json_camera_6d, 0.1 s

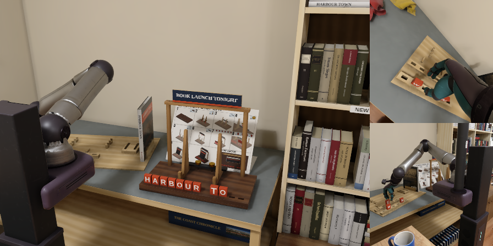R -630 97 1710, 2 94 35, 15 -35 92, 32, tips 15 23 124, 24 70 125, 7 70 125, -10 40 66, -21 39 60. Base. Camera 802, -1 -93 -36
{"arm": {"position": [-0.630, 0.097, 1.710], "rotation": [-0.989, -0.037, 0.144, 0.148, -0.351, 0.925], "gripper": 0.032, "thumb": [0.015, 0.023, 0.124], "index": [0.024, 0.070, 0.125], "middle": [0.007, 0.070, 0.125], "ring": [-0.010, 0.040, 0.066], "little": [-0.021, 0.039, 0.060]}, "base": [0.000, 0.000, 0.000]}

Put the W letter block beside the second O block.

{"arm": {"position": [-0.648, 0.120, 1.724], "rotation": [-0.989, -0.039, 0.140, 0.145, -0.355, 0.924], "gripper": 0.032, "thumb": [0.015, 0.023, 0.124], "index": [0.024, 0.070, 0.125], "middle": [0.007, 0.070, 0.126], "ring": [-0.010, 0.040, 0.066], "little": [-0.021, 0.039, 0.060]}, "base": [0.000, 0.000, 0.000]}
